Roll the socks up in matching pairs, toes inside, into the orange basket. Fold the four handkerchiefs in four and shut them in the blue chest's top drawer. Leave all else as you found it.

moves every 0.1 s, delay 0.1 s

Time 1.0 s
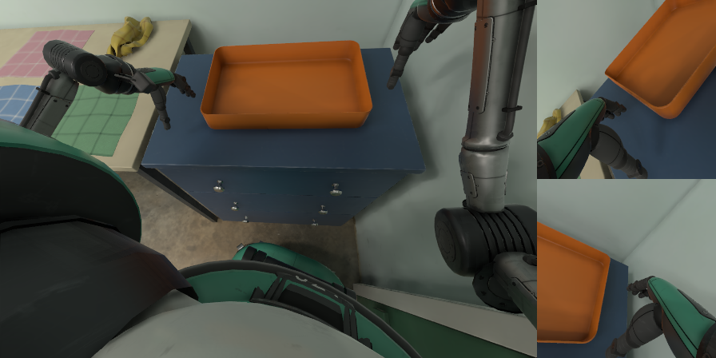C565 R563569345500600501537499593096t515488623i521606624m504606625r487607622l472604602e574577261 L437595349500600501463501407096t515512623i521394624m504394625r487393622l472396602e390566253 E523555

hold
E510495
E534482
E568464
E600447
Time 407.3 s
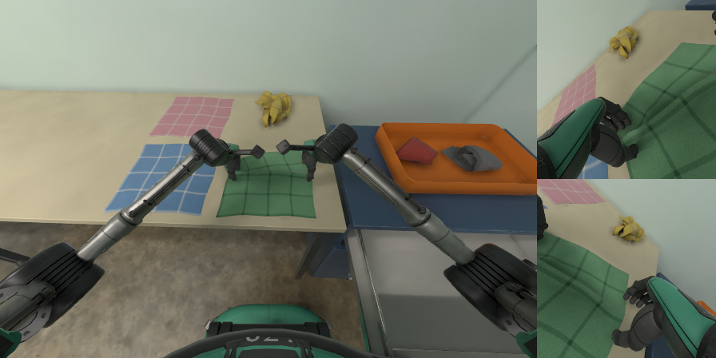C552 R534614349500600500500500600055t515512624i521582626m504582625r487582622l473585609e593586266 L477621353500600498498498400037t515479625i521428625m504427625r487426622l472424609e420587266 E500545

L501501503t500517500i500475498m500475498r500484500l500486499
L501501503t500518500i500473497m500473498r500483500l500487497
L501501503t500518499i500481498m500472497r500483500l500488495
L500501503t501514498i500496500m500477496r500486500l500488495
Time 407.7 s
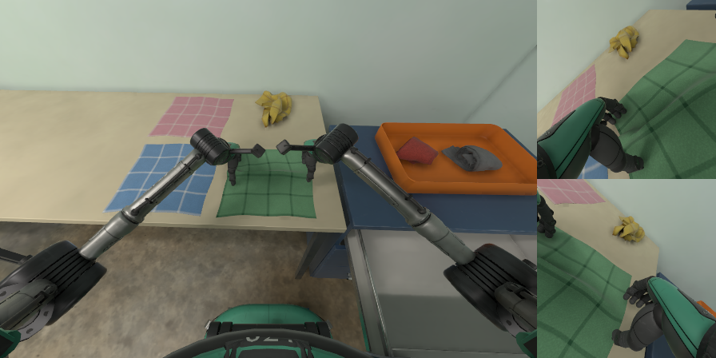C552 R534614349500600500500500600055t515512624i521582626m504582625r487582622l473585609e593586266 L478621354500600498498498400091t515501625i521395623m504396623r487405622l473406607e421587267 E500545

L500500503i500502501m501486497
L501499504m500504502r500496499l500496498
L501501503i500501501m500513505
L500501503m500513504
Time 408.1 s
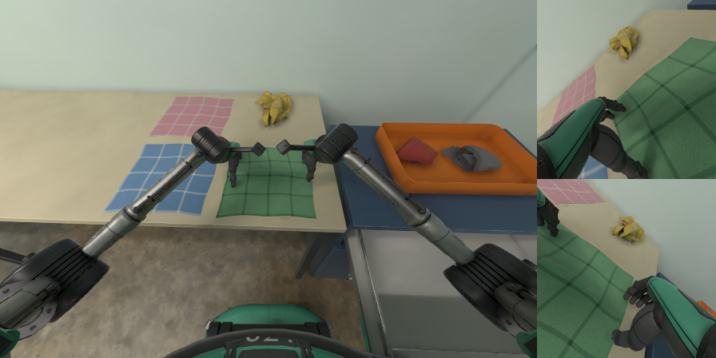C552 R534614349500600500500500600055t515512624i521582626m504582625r487582622l473585609e593586266 L478621356500600498498498400096t515512623i521394624m504383622r487394622l473397603e422587268 E500545

L500502502m500509502
L500502502m500507502
L500503502m500507502
L500503503m500507502
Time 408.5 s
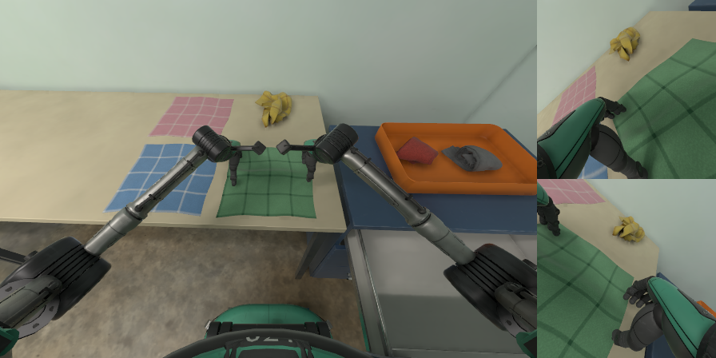C552 R534614349500600500500500600055t515512624i521582626m504582625r487582622l473585609e593586266 L478621357500600499498499400096t515512623i521394624m504391625r487393621l472396602e422587269 E500545

L500503502
L500502502
L500503503
L500502503
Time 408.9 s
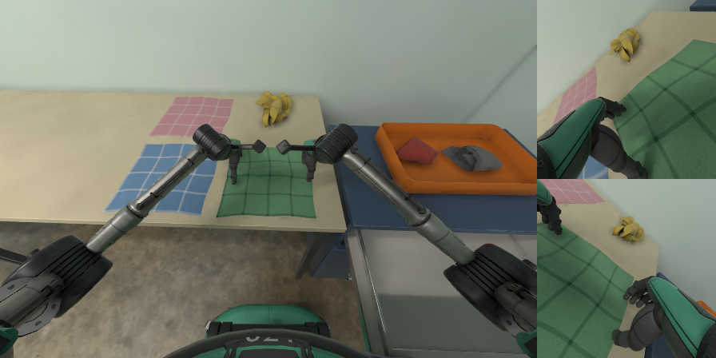C552 R534614349500600500500500600055t515512624i521582626m504582625r487582622l473585609e593586266 L478621358500600499498499400096t516512623i521394624m504395625r487393621l472396602e423586269 E500545

L500502502
L500503503m500499500
L500502503m500498500
L500502503m500497500
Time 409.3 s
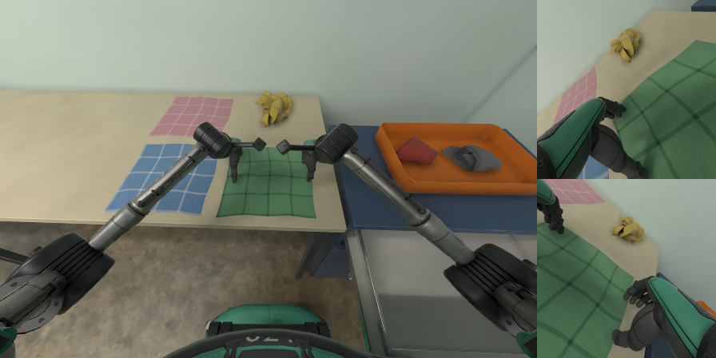C552 R534614349500600500500500600055t515512624i521582626m504582625r487582622l473585609e593586266 L478621360500600499498499400096t516512623i521394624m504398626r487393621l472396602e424586270 E500545

L500502503m500497500
L500502503m500496500
L500502503
L500502503m500497500
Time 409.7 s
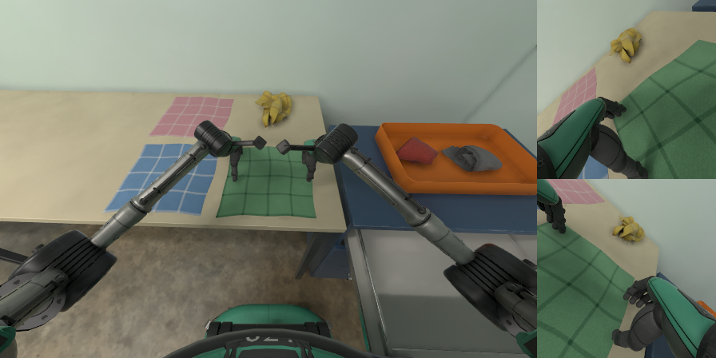C552 R534614349500600500500500600055t515512624i521582626m504582625r487582622l473585609e593586266 L478621361500600499498499400096t516512623i521394624m504395625r487393621l472396602e424586271 E500545

L500502503
L500502503
L500501503
L500501503
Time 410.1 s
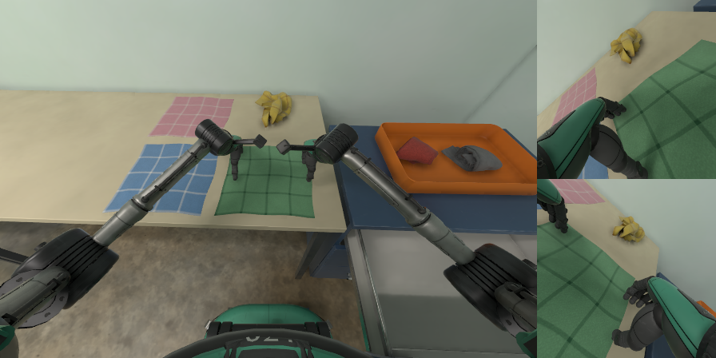C552 R534614349500600500500500600055t515512624i521582626m504582625r487582622l473585609e593586266 L478621362500600499498499400096t516512623i521394624m504393625r487393621l472396602e425585272 E500545

hold
hold
hold
L499498496t499494501i500504501m500502500r500503500l500501501
L499495493t499490501i500508501m500508500r500508500l500505503
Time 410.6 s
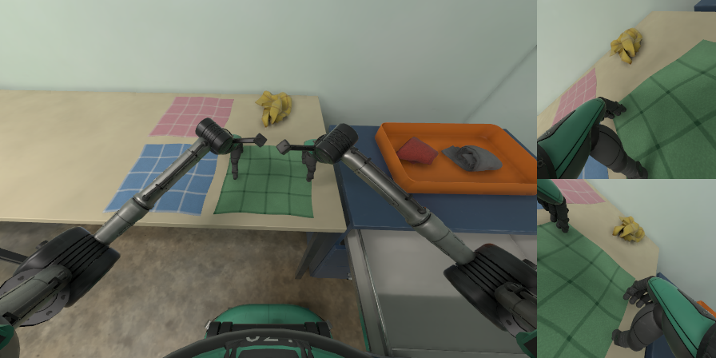C552 R534614349500600500500500600055t515512624i521582626m504582625r487582622l473585609e593586266 L478621363500600499498499400096t516512623i521394624m504393625r487393621l472396602e425585273 E500545

L499493492t500491501i500507501m500513500r500511500l500508504
L499492492501499500500t500495501i500505500m500505500r500506500
L498492492t500498500i500504500m500505500r500504500l500502501
L499492492t500494501i500502501m501500500l500501501
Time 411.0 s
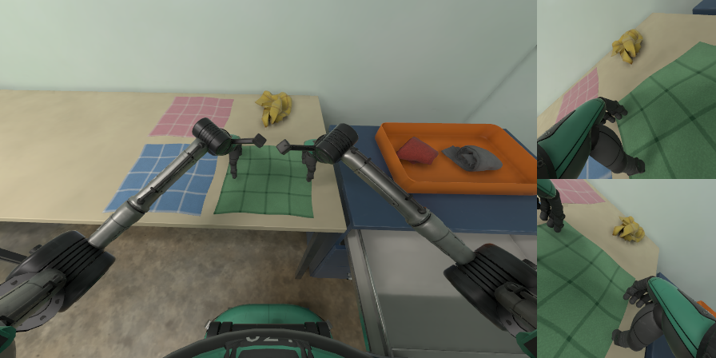C552 R534614349500600500500500600055t515512624i521582626m504582625r487582622l473585609e593586266 L478618359500600499499499400083t515502624i521404626m504403625r487403621l472404606e424586271 E500545

L499492492t500499500i500501500m500502500
L499493493t500501500m500501500
L499495495
hold
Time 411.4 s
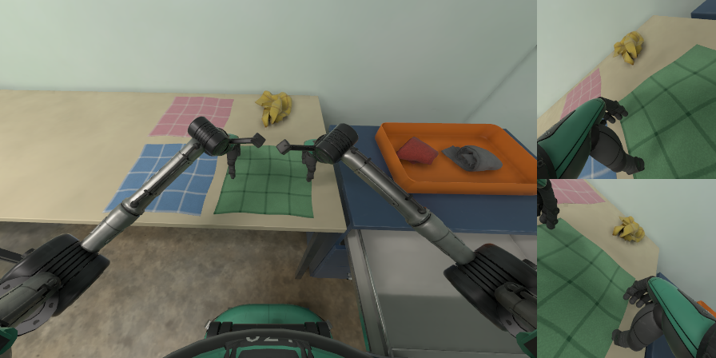C552 R534614349500600500500500600055t515512624i521582626m504582625r487582622l473585609e593586266 L478615357500600499499499400079t515500625i521406626m504405625r487405621l473406607e422586269 E500545

hold
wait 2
R500500500t500504500i500497500m500497500r500497500l500496500 L500500499t500498500i500502500m500503500r500504500l500503501
R500500500500501500500t500505500i500498500m500499500r500496500l500495500 L499500498t500493500i500508500m500508500r500509500l500508502
R500501500t501518498i499491499m500496499 L499500497501501500500t500489500i500511500m500512500r500513500l500512501
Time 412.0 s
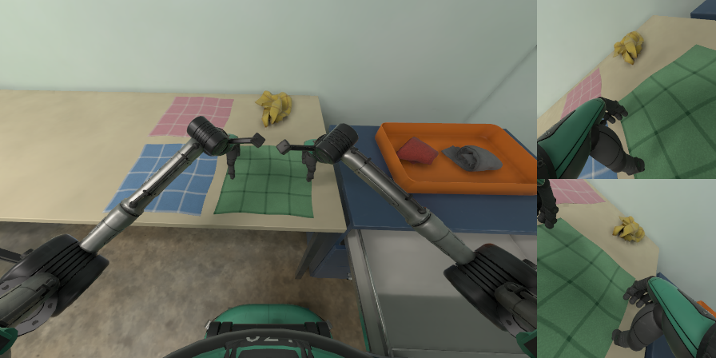C552 R534614349500600500500500600054t515512624i521582626m504581625r487582622l473584609e593586266 L477615356500600499499499400079t515500625i521406626m504406625r487406621l473407608e422586269 E500545

R499501500500501500500t500501500i500499500m500499500 L499500497t500489500i500511500m500512500r500513500l499509500
R499501500500501500500t501511498i500493499m500495499 L499500497500501500500t500490500i500505500m500506500r500505500
R500500500500502500500t500493501i500501501m500499501 L499500498500501500500t500497500i500505500m500505500r500504500
R500501501 L499501498500501500500t500498500i500504500
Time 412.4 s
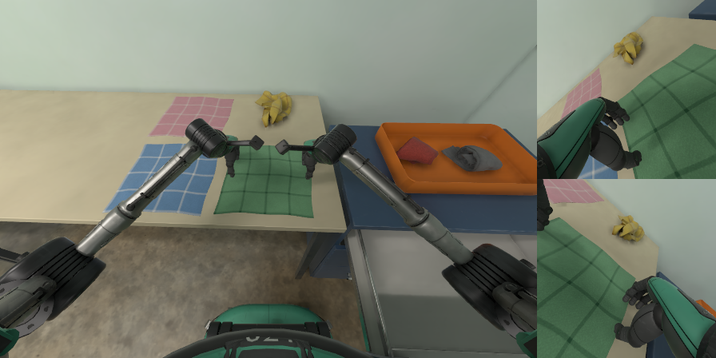C552 R534614350500600500502500600040t515522624i521576625m504578625r487578622l473580609e593586266 L477615355500600500498500400053t515487625i521419626m504419625r487420621l472421609e420586268 E500545

R499501501500501500500i500503500 L499501497500501500500t500498500i500502500m500501500
R499500500500501500500 L499500497500501500500t500487498i500506499m500503499
R500500500500502500500 L499500497500501500500t500498500i500502500m500501500
R500501500 L499500497500501500500i500499500
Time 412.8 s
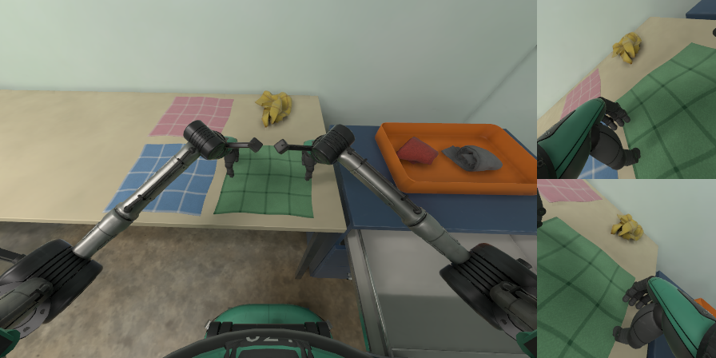C552 R533615350500600500504500600046t515517624i521577625m504578626r487578622l473580609e592586266 L477615354500600500496500400044t515482624i521423625m504422625r487422621l472421609e419586267 E500545

R500502500500501500500 L499501498501501500500i500498500
R500508500 L499507499
R500514500 L500513499
R499511500 L500511499
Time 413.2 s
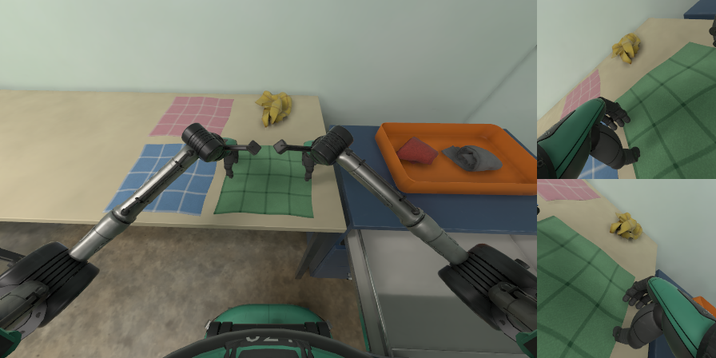C552 R534616350500600500505500600046t515516624i521577625m504578626r487578622l473580609e592587266 L476617353500600501495501400045t515483625i521423625m504423625r487422621l472421609e419586266 E500545

hold
R500499500
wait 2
L500500500
hold
